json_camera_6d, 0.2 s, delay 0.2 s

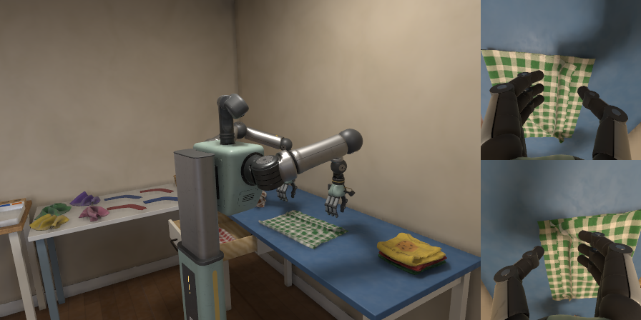R 488 257 1582, 4 98 22, -81 16 -56, 55, tips 0 -37 145, 23 36 146, 0 36 147, -23 35 147. L 278 213 1833, 5 98 19, 80 -15 58, 55, tips 0 37 145, 23 -35 147, 0 -35 147, -23 -35 147. Base. Camera 1559, -5 -98 -21
{"right": {"position": [0.488, 0.257, 1.582], "rotation": [0.586, 0.152, -0.796, -0.809, 0.160, -0.565], "gripper": 0.055, "thumb": [0.000, -0.037, 0.145], "index": [0.023, 0.036, 0.146], "middle": [0.000, 0.036, 0.147], "ring": [-0.023, 0.035, 0.147]}, "left": {"position": [0.278, 0.213, 1.833], "rotation": [-0.599, -0.123, 0.792, 0.799, -0.155, 0.580], "gripper": 0.055, "thumb": [0.000, 0.037, 0.145], "index": [0.023, -0.035, 0.147], "middle": [0.000, -0.035, 0.147], "ring": [-0.023, -0.035, 0.147]}, "base": [0.000, 0.000, 0.000]}

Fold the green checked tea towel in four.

{"right": {"position": [0.459, 0.272, 1.612], "rotation": [0.586, 0.152, -0.796, -0.810, 0.145, -0.568], "gripper": 0.049, "thumb": [0.000, -0.033, 0.145], "index": [0.023, 0.033, 0.146], "middle": [0.000, 0.032, 0.147], "ring": [-0.023, 0.031, 0.147]}, "left": {"position": [0.301, 0.237, 1.809], "rotation": [-0.593, -0.119, 0.797, 0.804, -0.142, 0.577], "gripper": 0.046, "thumb": [0.000, 0.032, 0.145], "index": [0.023, -0.030, 0.147], "middle": [0.000, -0.030, 0.147], "ring": [-0.023, -0.030, 0.147]}, "base": [0.000, 0.000, 0.000]}
